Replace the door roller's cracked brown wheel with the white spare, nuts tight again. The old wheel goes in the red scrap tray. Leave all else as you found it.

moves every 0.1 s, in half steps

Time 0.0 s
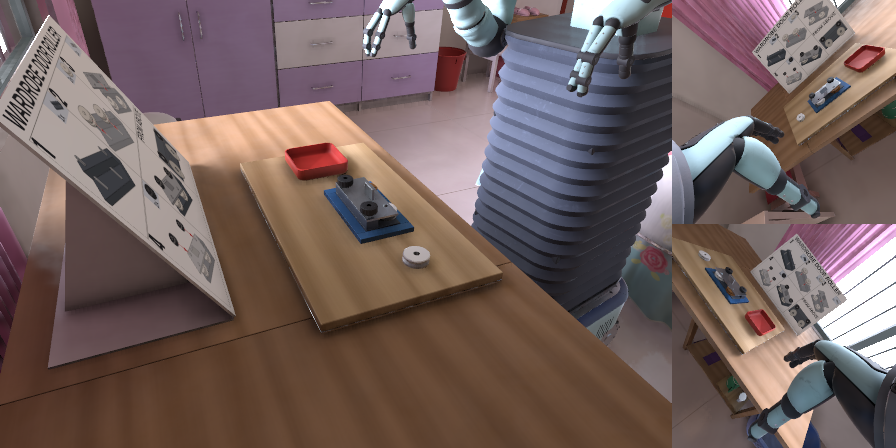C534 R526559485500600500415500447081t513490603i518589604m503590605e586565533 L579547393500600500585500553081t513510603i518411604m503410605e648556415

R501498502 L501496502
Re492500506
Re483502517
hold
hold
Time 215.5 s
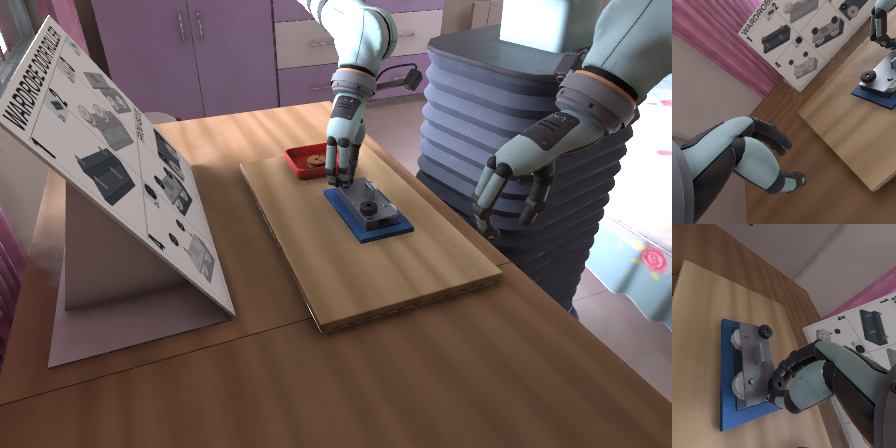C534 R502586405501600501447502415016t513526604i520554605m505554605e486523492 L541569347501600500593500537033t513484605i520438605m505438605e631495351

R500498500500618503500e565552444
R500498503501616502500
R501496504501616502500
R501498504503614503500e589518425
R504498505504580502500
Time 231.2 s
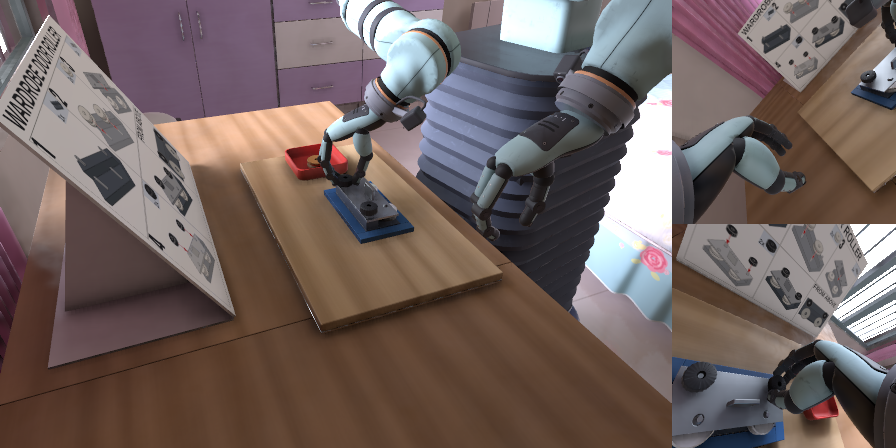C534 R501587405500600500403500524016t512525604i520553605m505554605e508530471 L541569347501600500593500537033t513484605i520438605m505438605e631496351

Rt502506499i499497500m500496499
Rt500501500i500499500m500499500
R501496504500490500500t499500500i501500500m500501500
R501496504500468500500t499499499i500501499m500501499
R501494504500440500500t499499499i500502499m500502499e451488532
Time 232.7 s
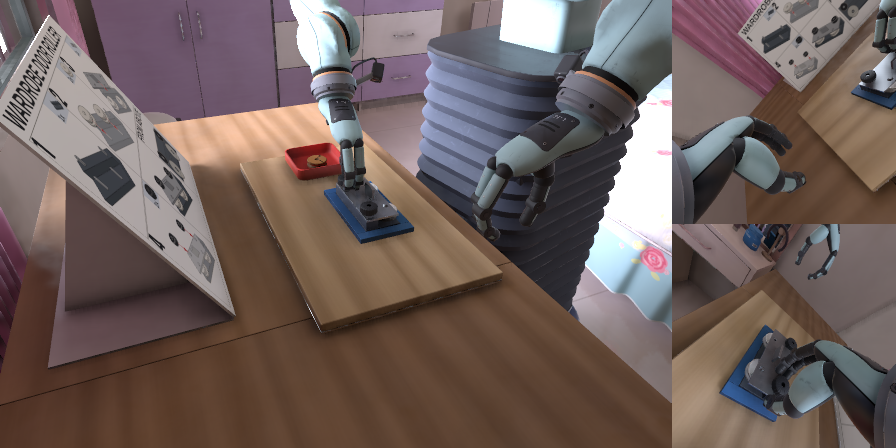C534 R502587405500600501522501402030t513518604i521560605m506561605e482503487 L541569347500600500593500537033t513484605i520438605m505438605e631496351

R495492497498448501500e504532507
R500494500499450498500
R499498506499458498500
R501498504499472498500
R503498503499486498500
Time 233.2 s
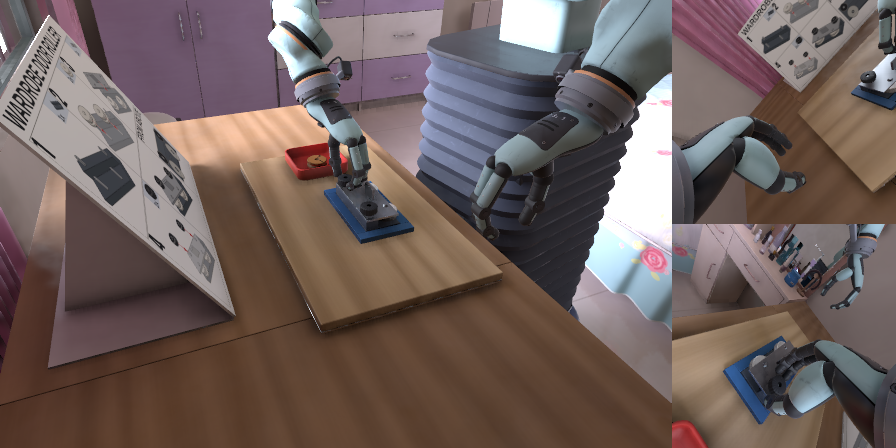C534 R501587405500600500555500417030t513518604i521560605m506561605e483513490 L541569347501600500593500537033t513484605i520438605m505438605e631496351

hold
hold
R501496502
Rt500503500i499498500m500497500
R500496500501500502500t500504500i499497500m500495500
R500498500t500504500
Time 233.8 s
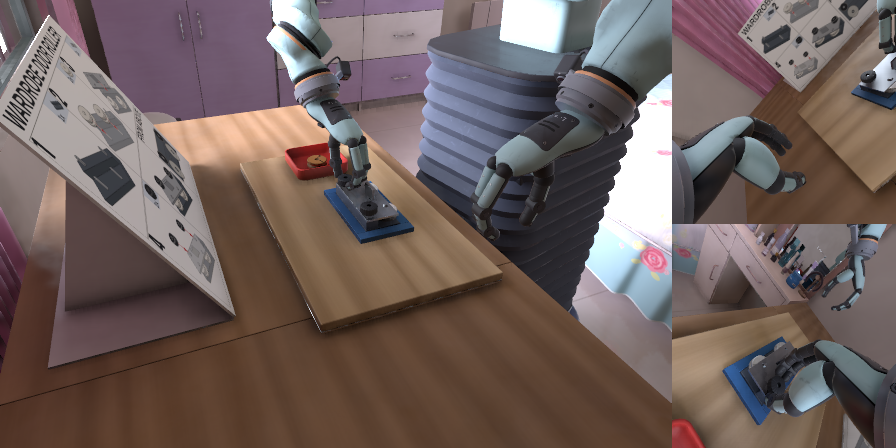C534 R501587405500600500556500417024t513521604i520558605m506557605e483513489 L541569347500600500593500537033t513484605i520438605m505438605e631496351

R501498502501502502500t500504500i500497500m500495500
R501496502i500497500m500495500
Rt500498500m500495500
R501496502498502501500i500497501m499500500
R500496503498504501500m500501500
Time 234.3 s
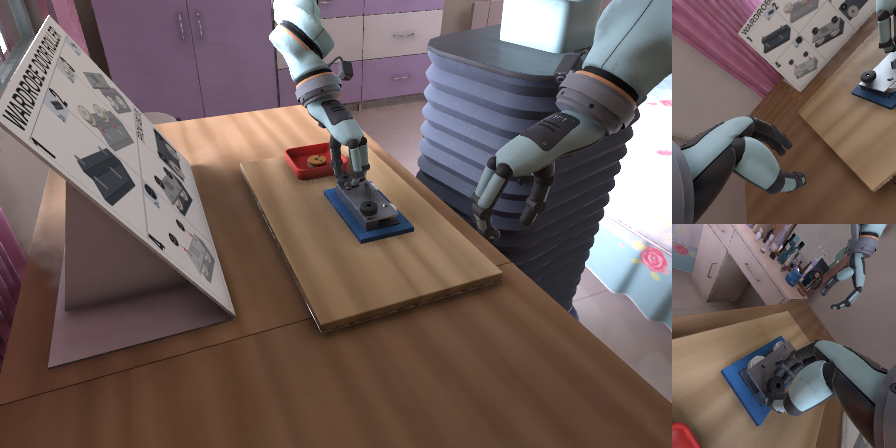C534 R502587404499600500554501416021t513520604i520554605m505554606e483513489 L541569347500600500593500537033t513484605i520438605m505438605e631496351

R501496504500510500500i500496500
R501498504500526500500t500501500i500499500m500499500
R500498503500542500500t500507499i500496499m500495499e495448484
R500496503500548500500t501513497i499494498m499493497
R501496504500546500500t501516495i499492497m499492496e504448473
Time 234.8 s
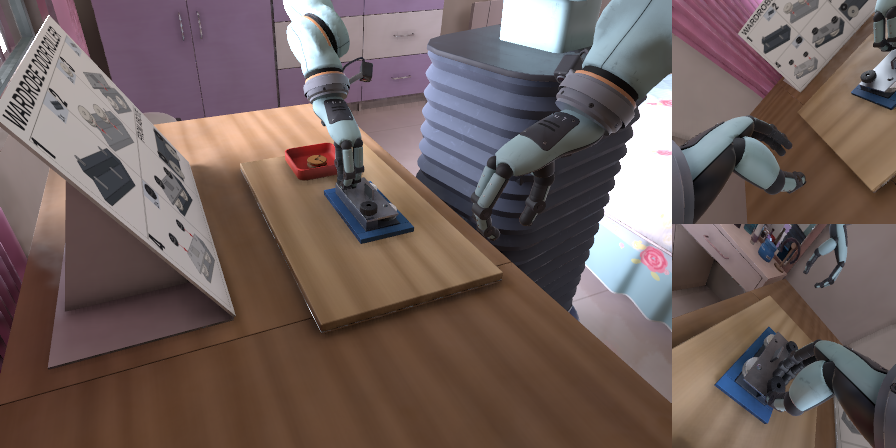C534 R501587405499600501525501403017t512523604i520552605m505552605e482501486 L541569347500600500593500537033t513484605i520438605m505438605e631495351

R504498505500546500500t502515496m500494497e498508507
R504496502500548500500t502512497i499493498m500494498e494558533
R501496504500562500500
R501498504500588500500t504514497i498493498
R501496502498610501500t504514496i498491497m500492497
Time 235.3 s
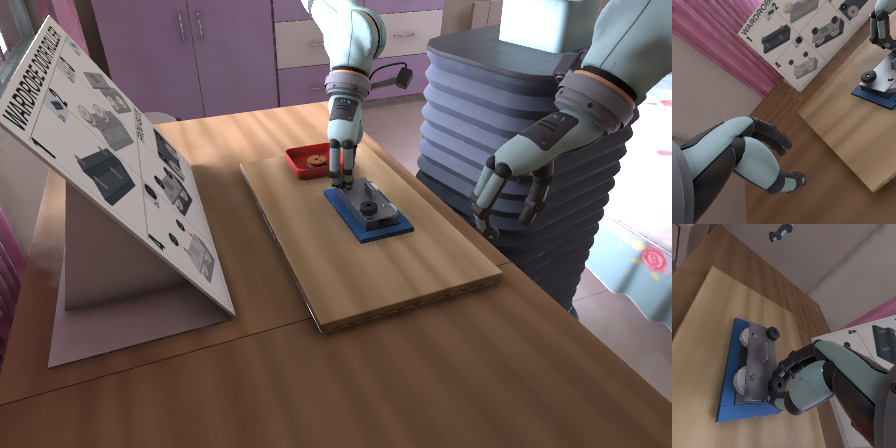C534 R501587405501600502462502408016t512524604i520553605m505553605e483513490 L541569347501600500593500537033t513484605i520438605m505438605e631495351

R501496502498616501500
R501498502500616503500
R501498502500618503500
R503498503501616502500e576534432
R503498503501614502500
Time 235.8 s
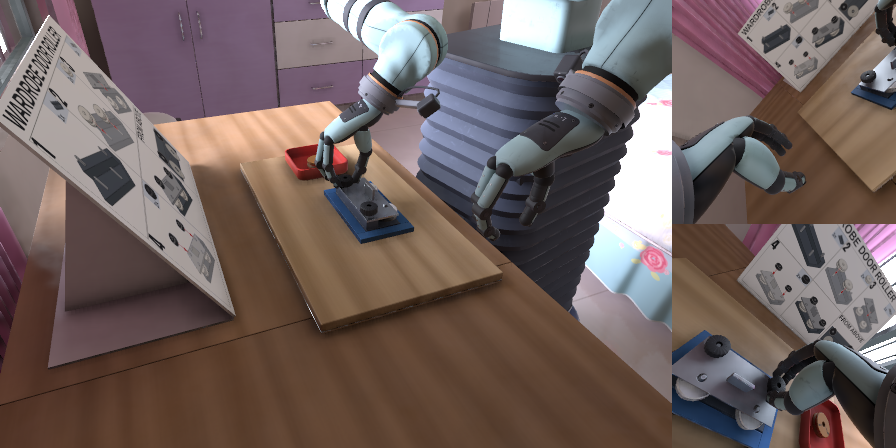C534 R501587404501600500400501492016t512523604i520552605m505552605e498527478 L541569347501600500593500537033t513484605i520438605m505438605e631496351

R504496502501594502500
R505498503503548500500
hold
hold
hold
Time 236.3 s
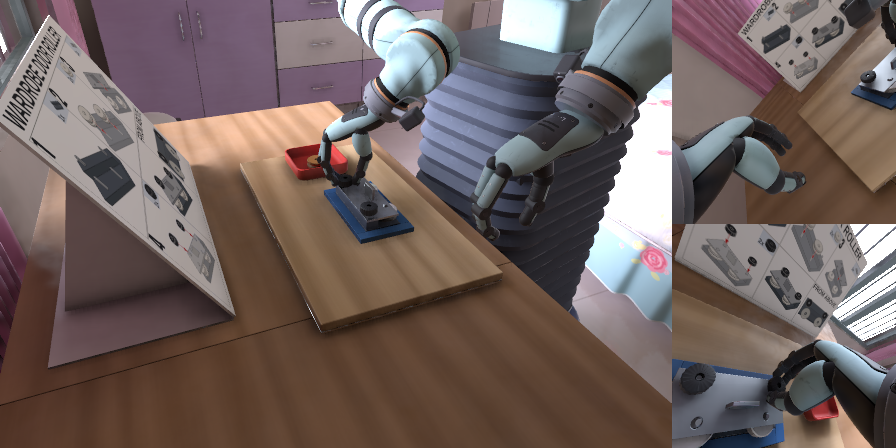C534 R501587405500600500403500524016t512524604i520552605m505552605e508528470 L541569347501600500593500537033t513484605i520438605m505438605e631496351

R507496505t502508498i499495499m500496499
R508496504500494500500t500501500i500499500m500499500
R507496502500474500500t500499500i500501500m500501500
R505494503502448499500t500498500i500501499m500501499
R504494505502418499500t500497500i500501499m500501499e440484544
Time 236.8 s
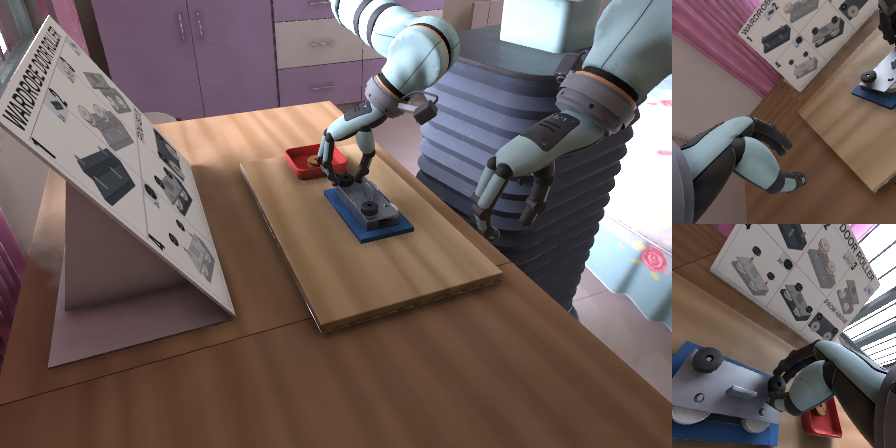C534 R502586404499600500400499496021t512522604i521556605m505555606e503528474 L541569347500600500593500537033t513484605i520438605m505438605e631496351

R503496503502396499500t500497500i500501499m500501499
R501498504502386499500t500496500i499505500m500506500e428464561
R501498504500384497500t501497500m500506499
R501496504500382497500m500504499
R500496503500386497500m500501500e457444535
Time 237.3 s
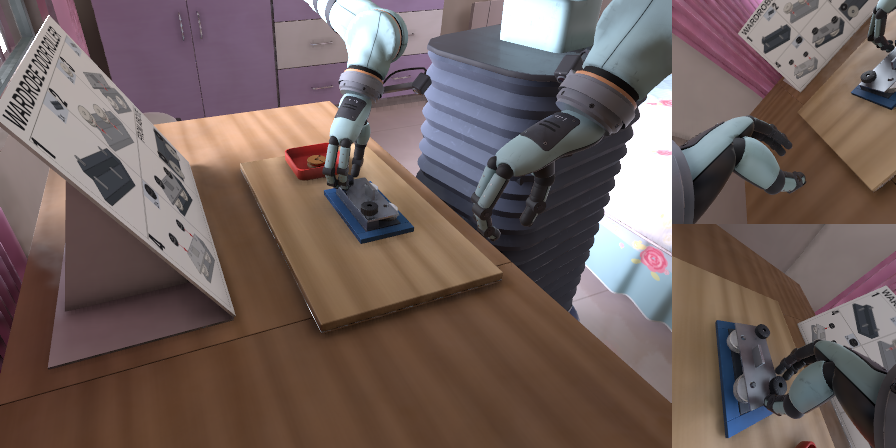C534 R502587405499600501457500410030t512518604i520560605m505562605e486519489 L541569347500600500593500537033t513484605i520438605m505438605e631496351

R500496503500402497500
R500496503500418497500e484432487
R501498504500426497500m500499500
R496494501500436497500
R493492498499444498500e505506493
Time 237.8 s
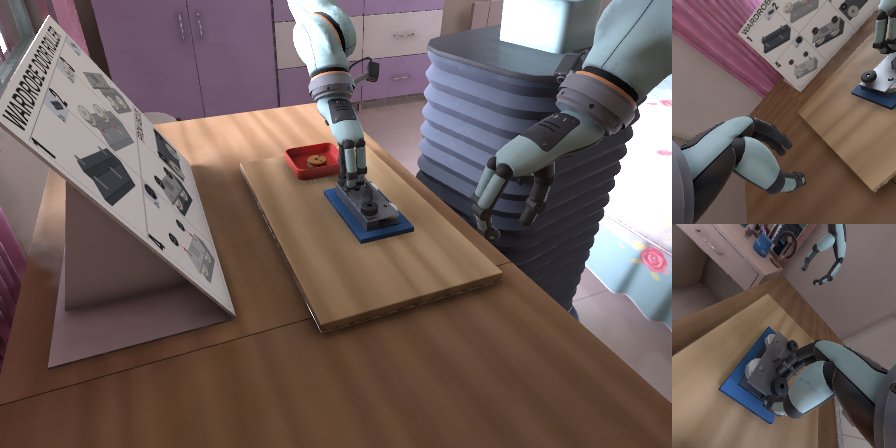C534 R502587405498600501529501404030t513518604i520560605m505561605e482501486 L541569347500600500593500537033t513484605i520438605m505438605e631496351

R496494498499448498500e503566523
R501498504497456497500
R501498504499468498500
R503498503500482500500
hold
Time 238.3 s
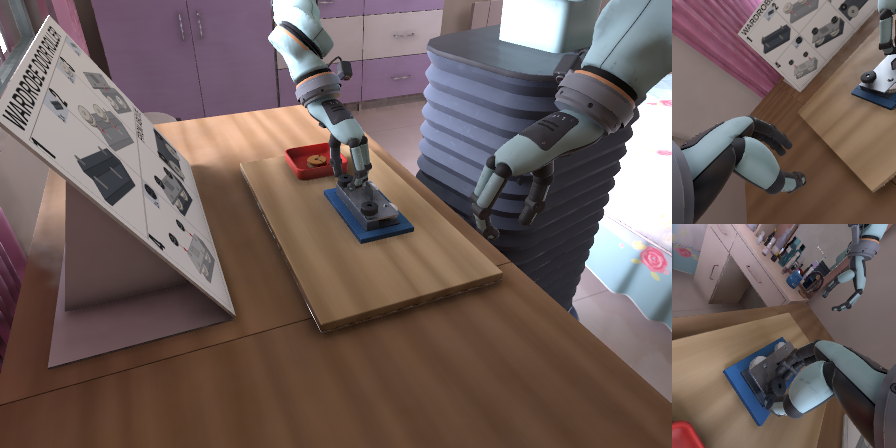C534 R502587405500600500556500417030t513518604i519560605m505561605e483513489 L541569347500600500593500537033t513484605i520438605m505438605e631496351

Ri501501500
hold
Rt500501500i501499500m500498500
R498498501t500504500i500496500m500495500
hold
R498496501500502500500t500504500i500496500m500495500
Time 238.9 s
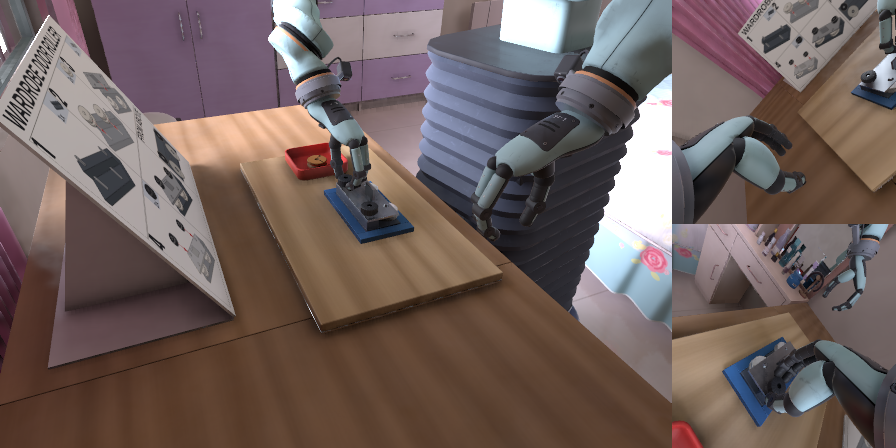C534 R502587405500600500556500417023t513521604i520556605m505556605e483513489 L541569347500600500593500537033t513484605i520438605m505438605e631496351

Rt500503500i500496500m500495500
Rt500498500i500496500m500495500
Ri500496500m500495500
R500498503500502500500t500502500i499500500m500499500
R500498503500506500500t500509498i499498499m500497498
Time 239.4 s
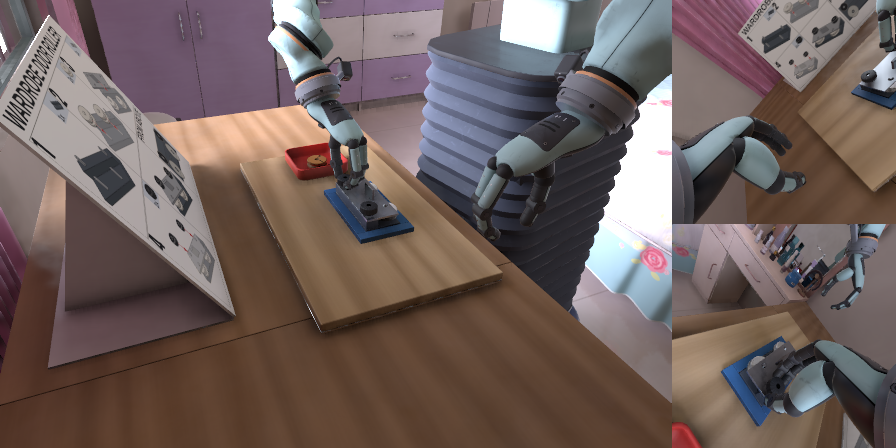C534 R502587404500600500554500416019t513521604i520552605m505552606e483513489 L541569347500600500593500537033t513484605i520438605m505438605e631496351

R501498504500522500500t501515497i499495498m500495497
R500498503500540500500t501516496i499493498m500493497
R501498502500546500500t502516496i499493498m499492497e500428469
R501498504500544500500i499493498m499491497e507426461
R502498506500544500500e501478492
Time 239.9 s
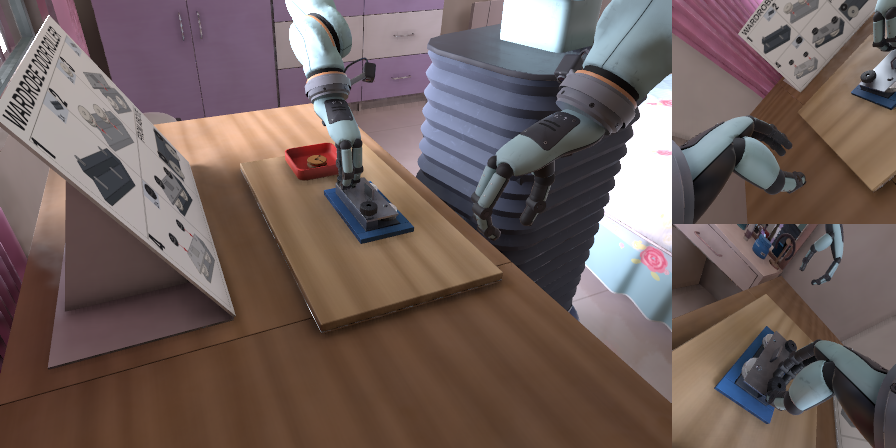C534 R502587405500600500521501402016t513523604i520551605m505552605e483499484 L541569347500600500593500537033t513484605i520438605m505438605e631495351

R504498505500544500500t501512497i499494498m500492497e492540528
R503498503500548500500t502514496i499493498m500491496e495570538
R501498504500570500500t503515496
R500498503500598500500
R500498503498614501500
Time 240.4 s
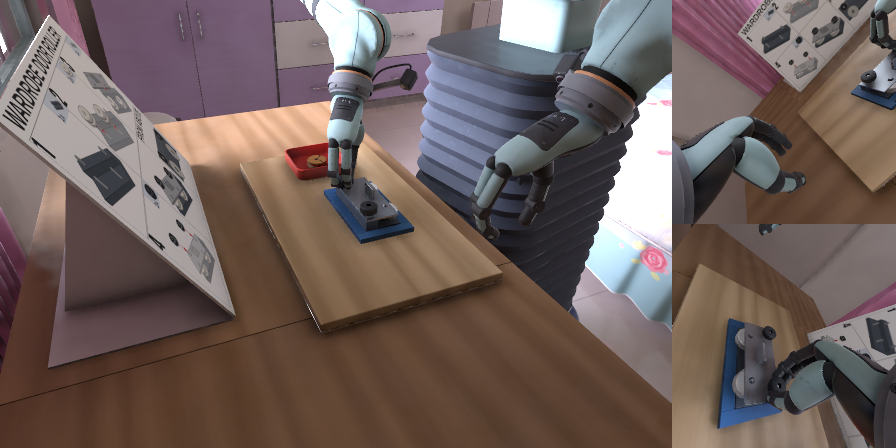C534 R501587405501600501454501411016t513524604i520551605m506553605e483514490 L541569347501600500593500537033t513484605i520438605m505438605e631495351

R500498503500618503500
R501498502501618502500e561550442
R503498503501616502500
R503498503501616502500e579532433
R503498503501614502500
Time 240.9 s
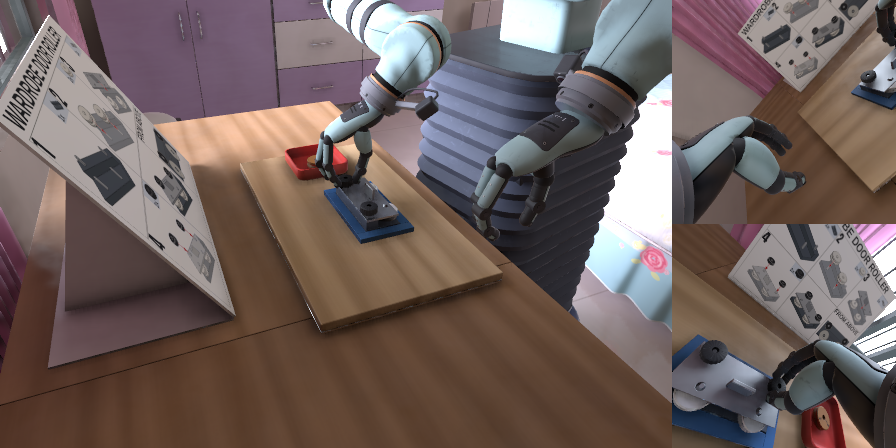C534 R501587404501600499400501501016t512524604i520551605m505553605e500527476 L541569347501600500593500537033t513484605i520438605m505438605e631496351

R505498506501576502500
R505498506503528500500
R504498505503506500500
hold
hold
Rt502512496i499494498m499492497
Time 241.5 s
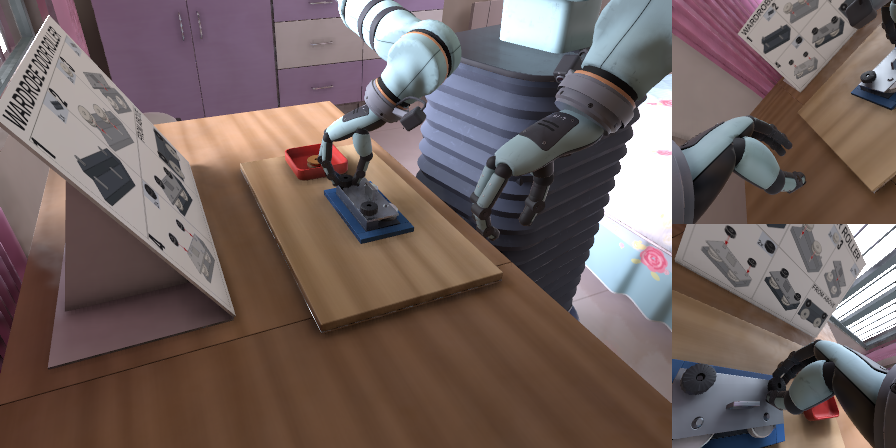C534 R501587404499600500403499524016t512524604i520551605m505553605e508529471 L541569347501600500593500537033t513484605i520438605m505438605e631496351

R507498505502494496500t501505499i500497499m500497499
R507496505502474496500t500499500i500501500m501500500
R504496505503448497500t500498500m500501500
R504496505502418499500t500498500i499501500m500501500e443486544
R504496505502396499500t500497500i500501499m500501499
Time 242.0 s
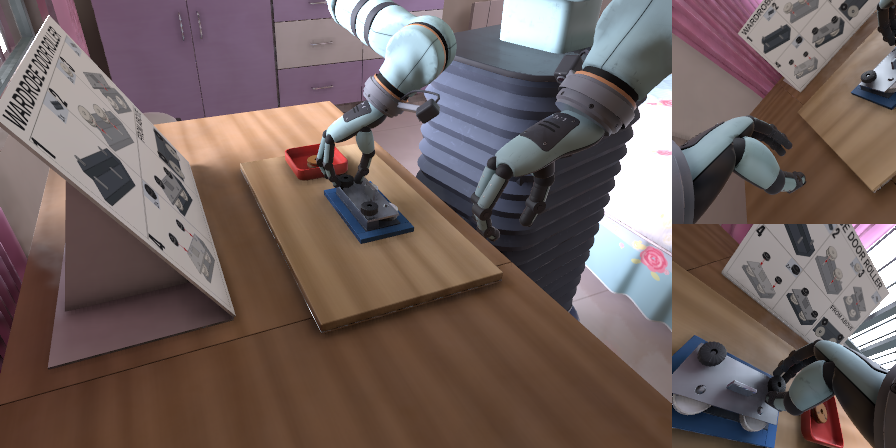C534 R502587404500600501401500486020t513522604i520554606m505555606e500528477 L541569347500600500593500537033t513484605i520438605m505438605e631496351

R501496504502386499500t500495500i500504499m500504499e428464561
R501498504500384497500t500496500i500506499m500506499
R501498504500382497500i500506500e444452551
R501496504500386497500i500503500m500502500
R500494503500402497500
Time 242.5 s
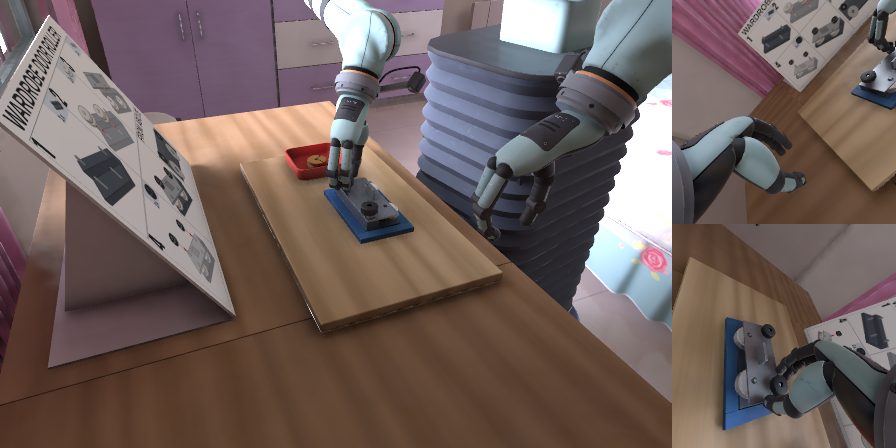C534 R502587405498600502467501405031t513518604i520561605m505561605e484516491 L541569347500600500593500537033t513484605i520438605m505438605e631496351

R500496503499416496500e484434490
R500498503499424496500
R494494499499434498500
R495492497499442498500e504518499
R499494498499448498500e506568521
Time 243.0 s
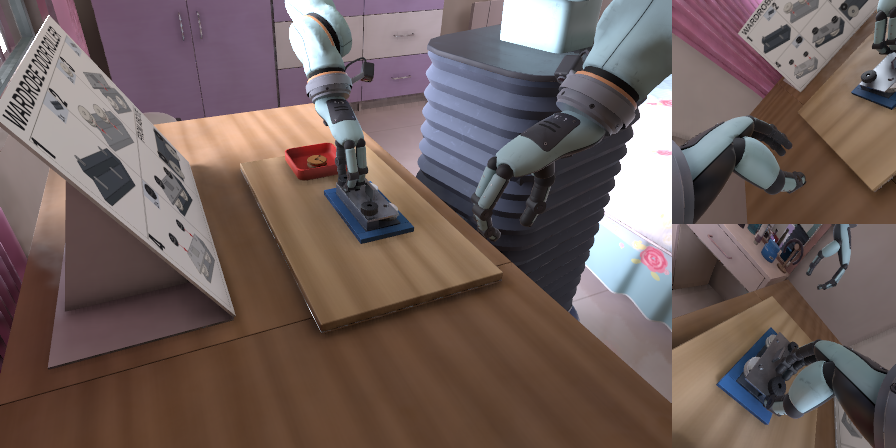C534 R502587404498600501536502407031t513518604i520561605m505561605e482505487 L541569347500600500593500537033t513484605i520438605m505438605e631496351

R499498506499458498500
R501498504499470498500
Ri500500501
R504498502500496500500
hold
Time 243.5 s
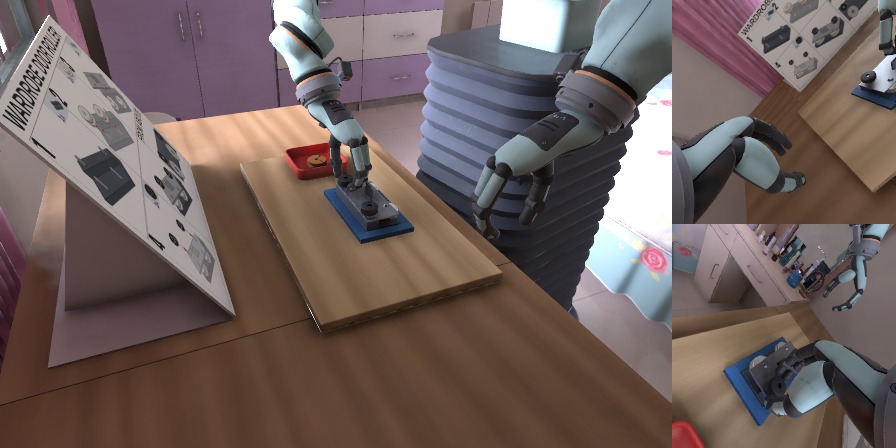C534 R502587405499600500556500417030t513518604i519559605m505561605e483513490 L541569347500600500593500537033t513484605i520438605m505438605e631495351

Ri501501500
Rt500503500i501496500m500497500
R498498501t500505500i501495500m500495500
R497498500i500495500
R498496501500502500500t500504500i500494500m500495500
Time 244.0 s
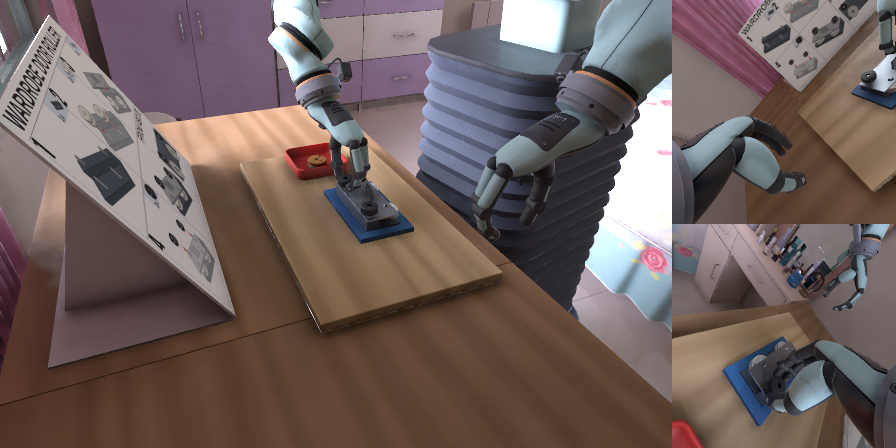C534 R502587404499600500556500417021t513522604i520554605m505557605e484514489 L541569347500600500593500537033t513484605i520438605m505438605e631495351

R500496503t500501500i500494500m500495500
Rt500499500i500498500m500495500
R500498503500502500500t500501500i499498499m500499500
R500498503500504500500t501508498i499496498m500499499
R500496503500510500500t501514497i499493498m500496498
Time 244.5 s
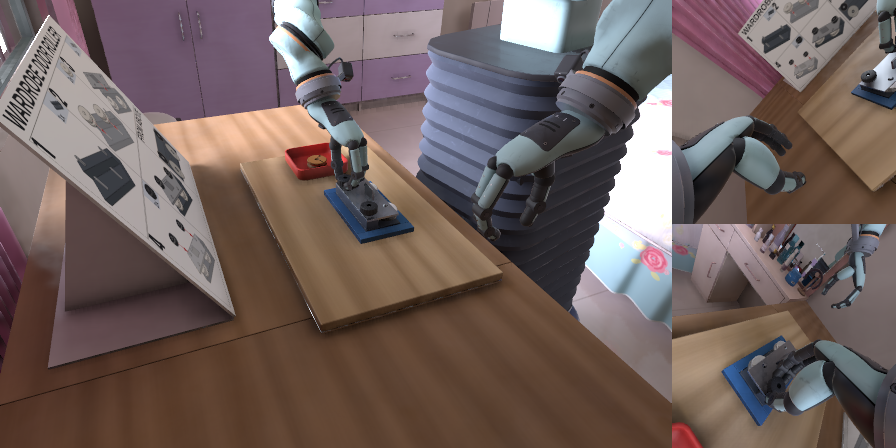C534 R502587405499600500554501416018t513522604i520552605m505553605e484513489 L541569347500600500593500537033t513484605i520438605m505438605e631495351

R500496503500526500500
R501498502500542500500e492446484
R501498502500548500500t502512497i498492498m499494498
R501498504500548500500t502514496e501452479
R504498505500548500500t503516495i498491497m499493497e497514513
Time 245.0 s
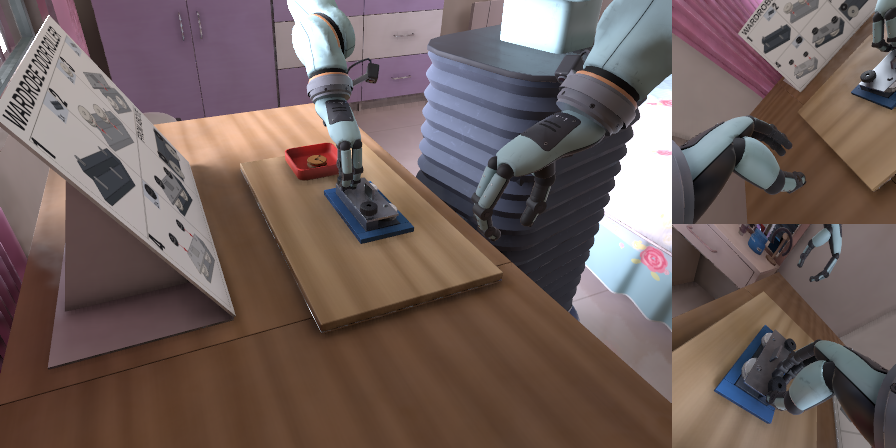C534 R502587405500600501517501401016t512524604i521551606m505553605e482501485 L541569347500600500593500537033t513484605i520438605m505438605e631496351

R504498505500550500500e495562535
R501498504500568500500
R500498503500596500500
R501498502498612501500
R501498502500616503500
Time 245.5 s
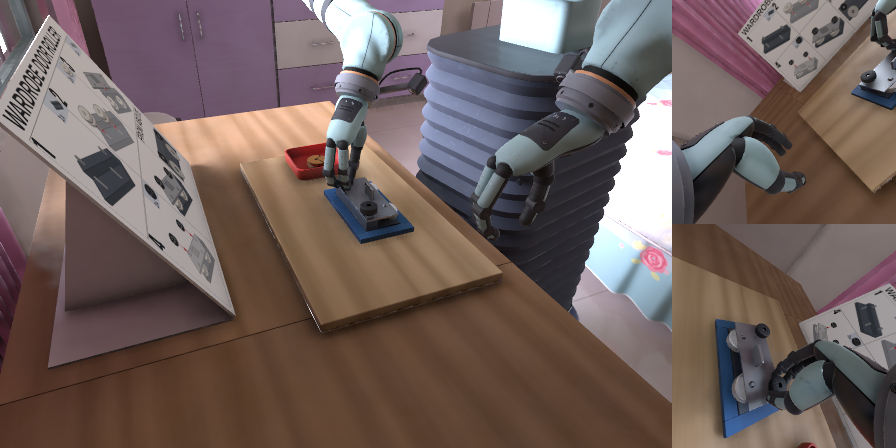C534 R502587405501600501440501420015t512524604i521551606m504553605e485518490 L541569347500600500593500537033t513484605i520438605m505438605e631496351

R501498502500618503500
R501498502500618503500e572546439
R501498504501616502500
R503498503503616500500
R504498505503586500500
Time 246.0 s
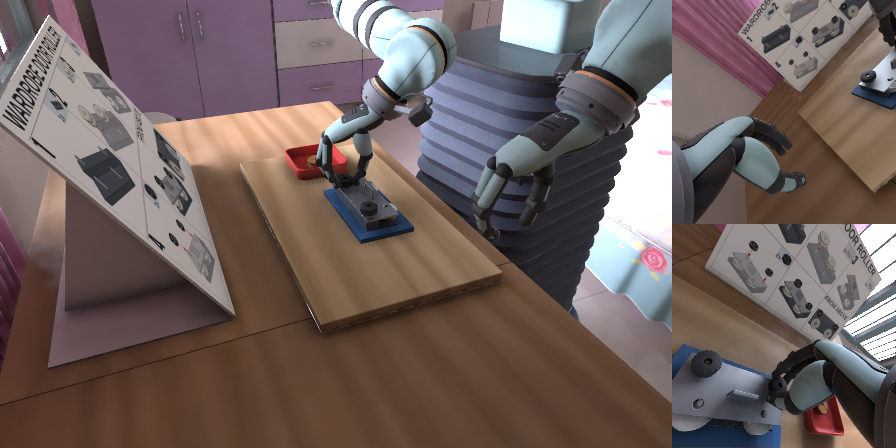C534 R501587404501600500401501515015t512524604i521551606m504553605e505530474 L541569347501600500593500537033t513484605i520438605m505438605e631496351

R505498506501538502500
hold
hold
Rt503514496
R504496505502498499500t501507499i499495499m500497499e501492494
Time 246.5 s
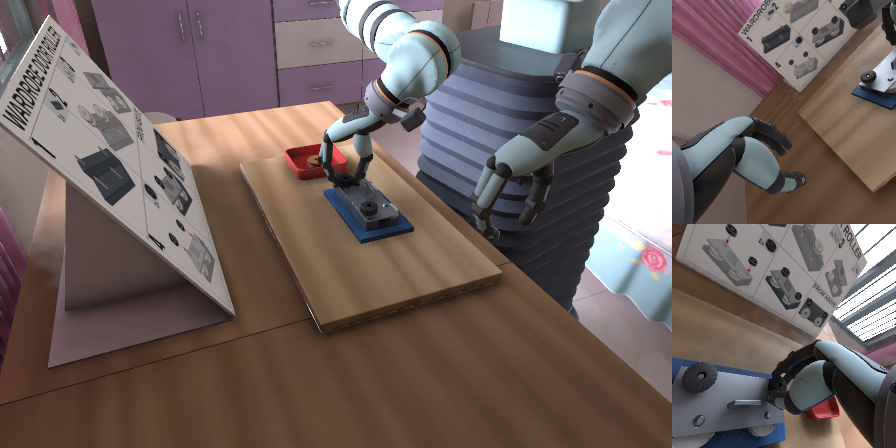C534 R501587404500600500403500524015t512525604i521551606m504553605e509531471 L541569347501600500593500537033t513484605i520438605m505438605e631496351

R505496503502494499500t499500500i500499500m500501500
R505496503502474499500t500499500i500501500
R503494503502450499500t500498500m500501500
R503494503502420499500t500497499i499501499m500501499
R503496503500396500500t500496499i499502499m500502499e425474556
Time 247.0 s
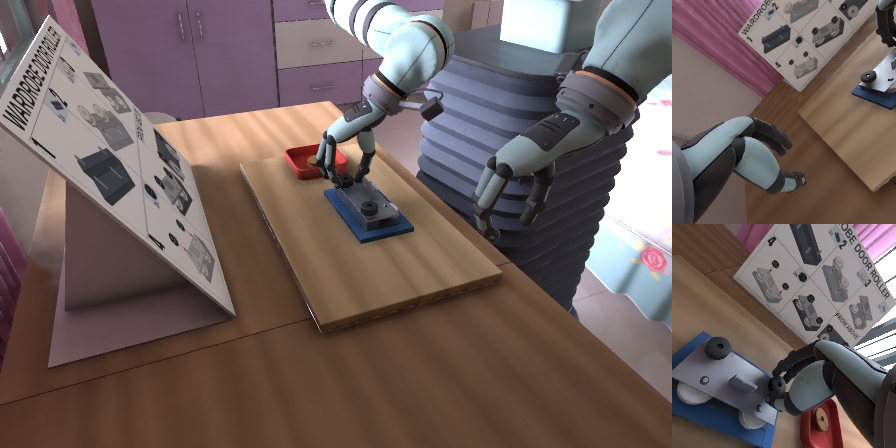C534 R502587404500600501403500476021t512522604i521555606m504557605e501529477 L541569347500600500593500537033t513484605i520438605m505438605e631496351

R501496504499386498500t500495500i499508499m500505500
R501496504500382497500i499508499m501505500
R501496504502382499500i499505500m501503501e444448551
R501496504500386497500i500501500m501500500
R501496504500400497500
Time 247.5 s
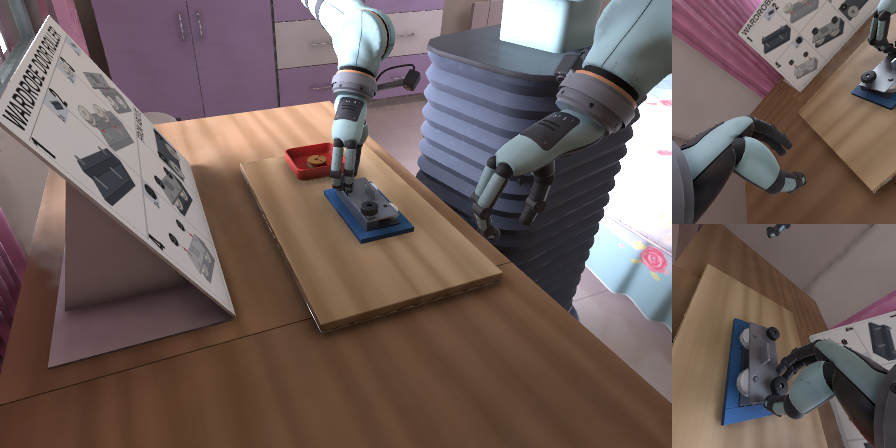C534 R503587405498600502476501403031t512518604i520562605m505561605e484517491 L541569347500600500593500537033t513484605i520438605m505438605e631495351

R498498504497418497500i500499500e482440494
R497498503497444497500
R496494501499466498500t501500500
R498494501499484498500
hold
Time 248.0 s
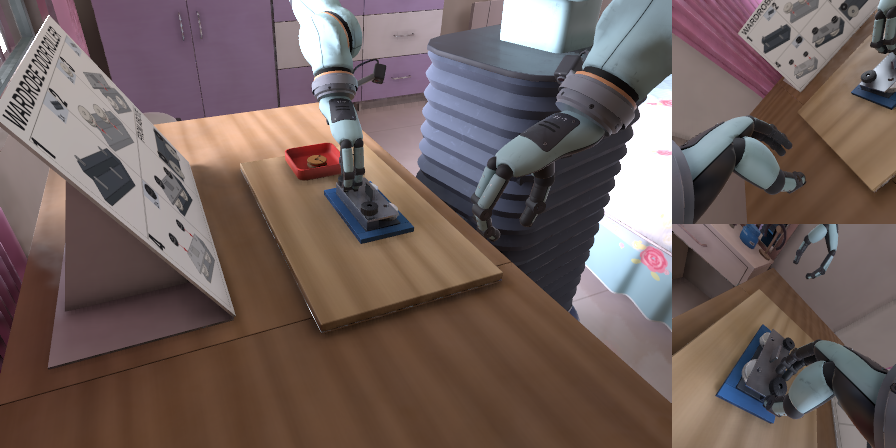C534 R502587405499600500515500401031t513518604i520561605m505561605e481506489 L541569347500600500593500537033t513484605i520438605m505438605e631496351

R500498503502500499500
R500498503
R501496502500500500500
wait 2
R500496503t500504500i500496500m500496500
R498496504499500498500
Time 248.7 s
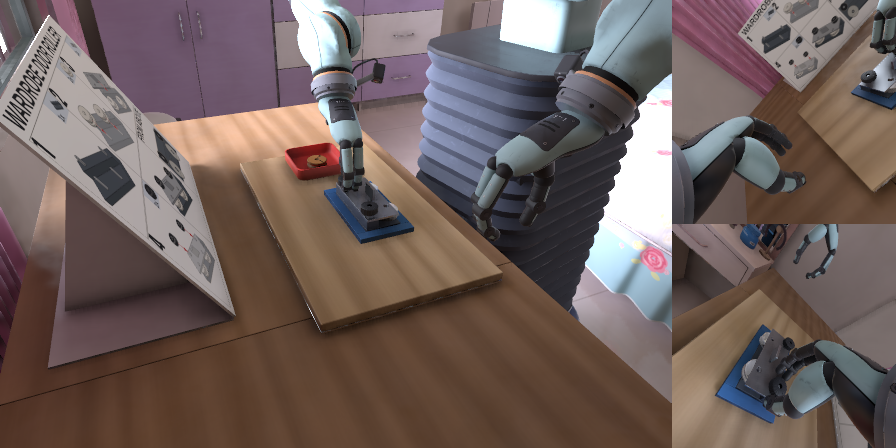C534 R502587405499600500515501401029t513518604i520560605m505560605e481506489 L541569347500600500593500537033t513484605i520438605m505438605e631496351

Ri500496500m500496500
R500498503500502500500t500503500i500496500m500496500
Rt500503500i500496500m500496500
R501496502500502500500t500503500i500496500m500495500
Rt500503500i500496500m500501500
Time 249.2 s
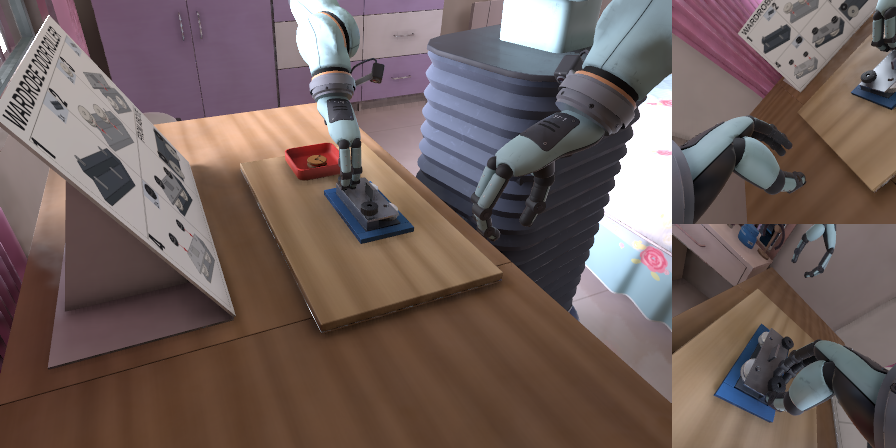C534 R502587405500600500514500401019t513523604i520554605m505554605e481506489 L541569347500600500593500537033t513484605i520438605m505438605e631496351

R501496504500506500500t500499500i500495500m500501500
R502498506500524500500t500504499i500499499m500497499
R503500503500544500500t501512497i499495498m500492498
R501500502500572500500t501517495i498493497m499490496
R501498502498596501500t502518494i498492497m499489496
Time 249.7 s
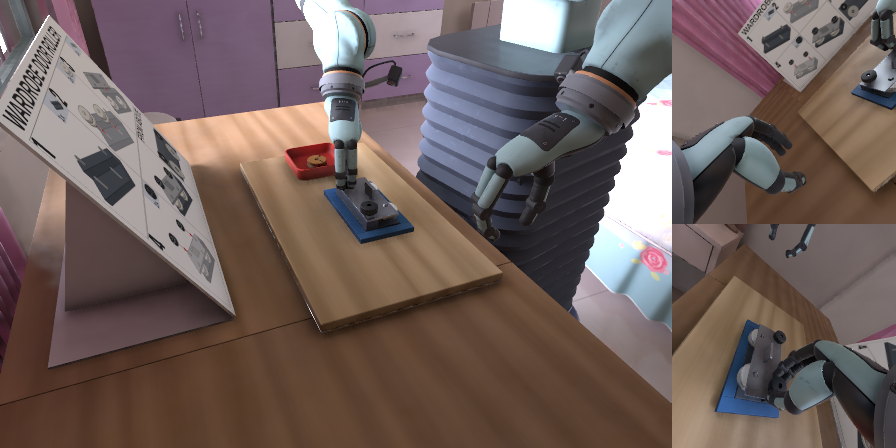C534 R502587405501600501480501402016t513525604i520552605m506554605e482513492 L541569347500600500593500537033t513484605i520438605m505438605e631495351

R501496502498606501500t502519493i498491497m499488495
R498496501498602501500t502520493
R500498503500564503500e532526469
R501496504500522503500
R501496504
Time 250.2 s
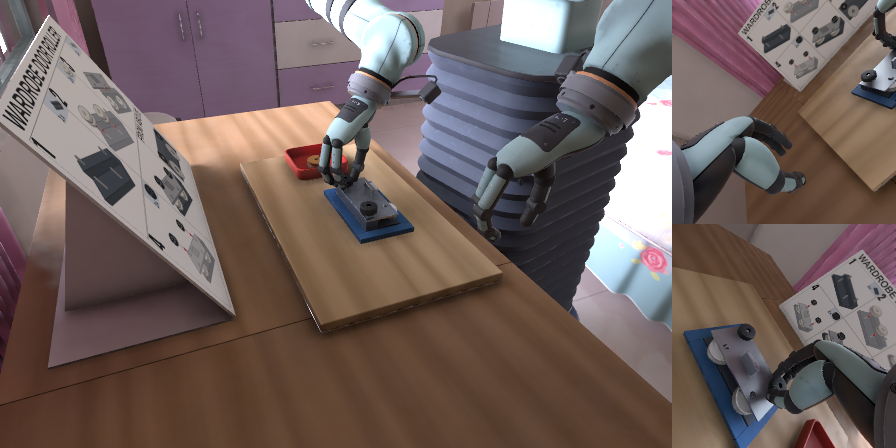C534 R502587404500600500423500436015t513525604i519552605m505554605e490524486 L541569347500600500593500537033t513484605i520438605m505438605e631496351

hold
hold
hold
hold
hold
R500496503500524500500t500519493
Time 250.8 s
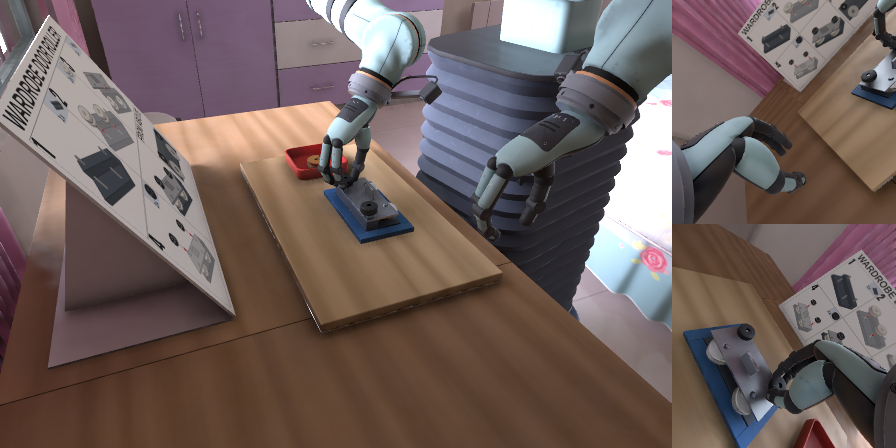C534 R502587404500600500421500438015t514525604i519552605m505554605e490524486 L541569347500600500593500537033t513484605i520438605m505438605e631496351

R500496503500542500500
R501498504500530500500
hold
hold
R501496504500500500500
hold
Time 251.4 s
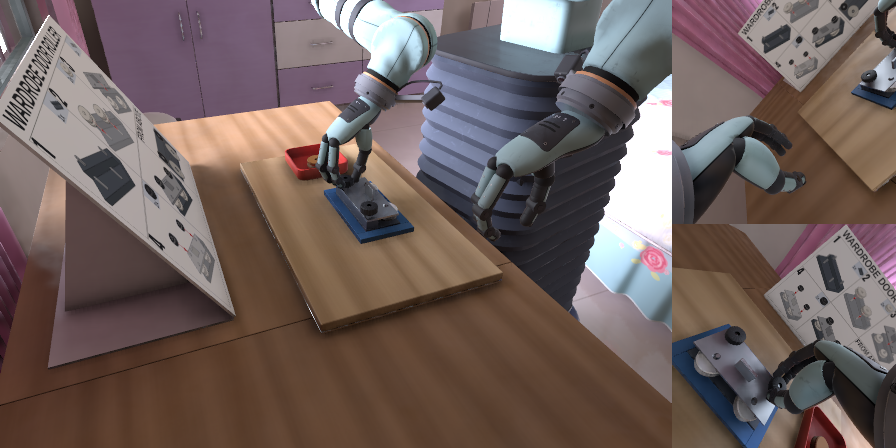C534 R502587404500600500411500454015t513525604i519552605m505554605e494527483 L541569347501600500593500537033t513484605i520438605m505438605e631496351

hold
R500496503500522500500
R500496503500542500500
R501496504501532502500
hold
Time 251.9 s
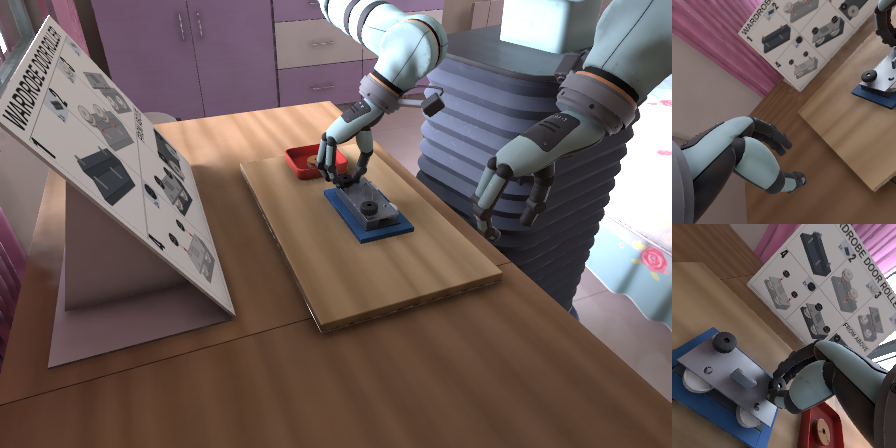C534 R502587404500600501404500474015t513525604i519551605m505554605e498529480 L541569347500600500593500537033t513484605i520438605m505438605e631496351

Rt499519493i499491497
hold
R501496504500502500500
R501498504500522500500e515500483
R501498504500540500500
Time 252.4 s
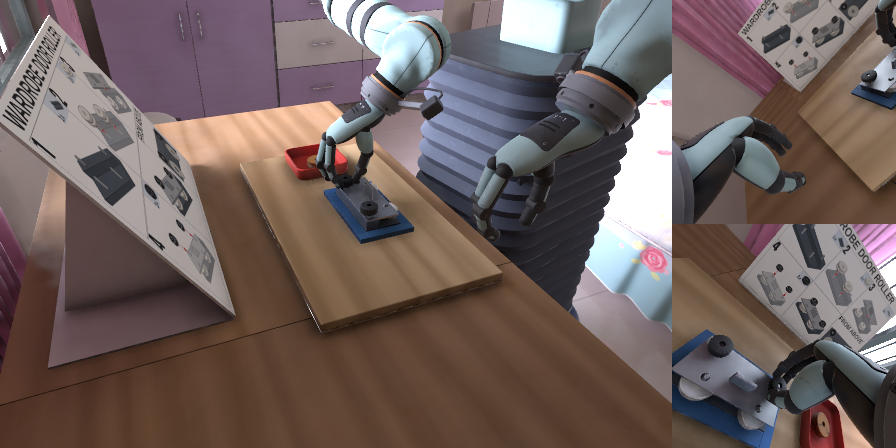C534 R502587404500600500401500485015t512525604i520551605m505554605e499529478 L541569347501600500593500537033t513484605i520438605m505438605e631496351

R501496504500530500500
hold
hold
R501496504500522500500
R501496504500542500500
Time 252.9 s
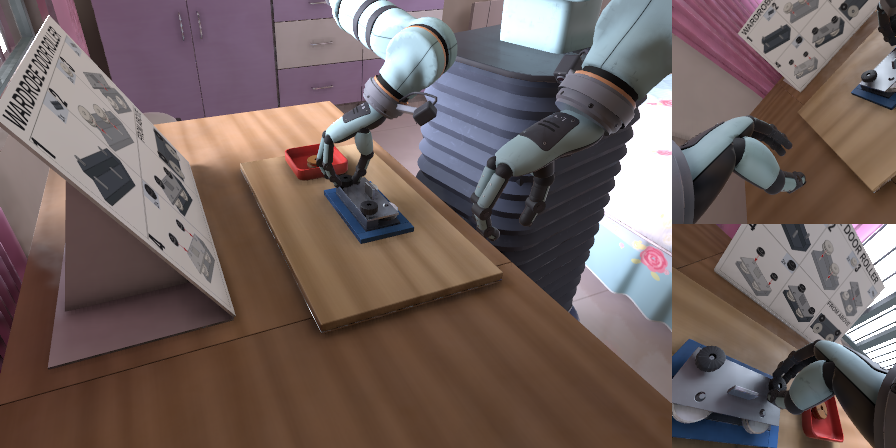C534 R501587404500600500400500506015t512525604i520551605m505554605e504530475 L541569347501600500593500537033t513484605i520438605m505438605e631496351

R501498504500530500500
R503498503498510501500
Rt501519493i499493498m499487494
R502496506
hold
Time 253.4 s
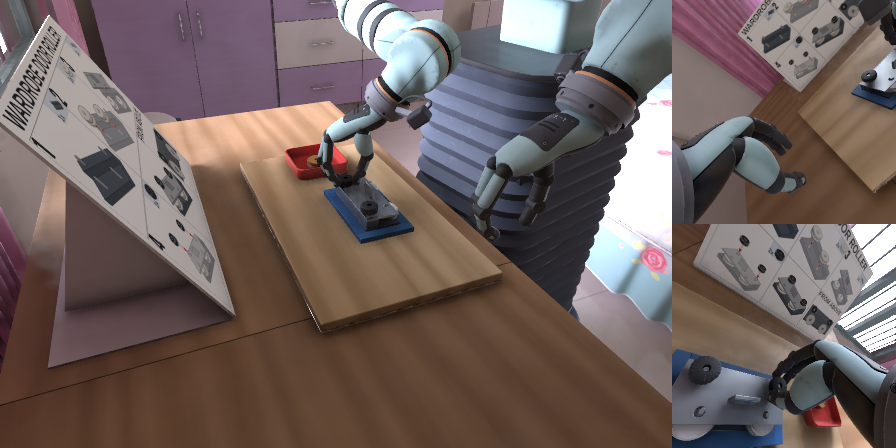C534 R501587404499600500401499515015t511525604i520551605m505554605e507531473 L541569347501600500593500537033t513484605i520438605m505438605e631496351

hold
R501496504
hold
R501496504t502519493i498493497
hold
Rt502517494i499494498m500489495
Rt501507498i500497499m500495498
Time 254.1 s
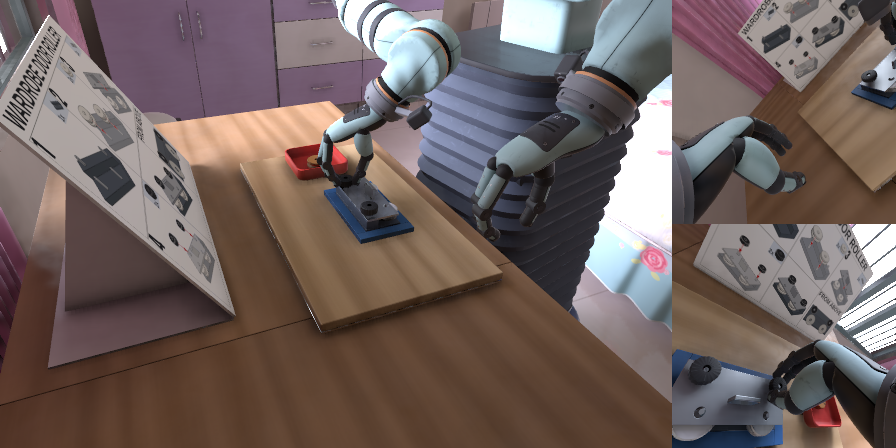C534 R501587404499600500401499515015t511525604i520551605m505554605e507531473 L541569347500600500593500537033t513484605i520438605m505438605e631496351

R501496507500496497500t500499500i501500500m500501500
R501496507500478497500i500501500
R501494504500456500500t499499500i500502500m500502500
R503494503500436500500t499498500i499502500m500502500
R503496503500424500500t499496500i500505500m500505500
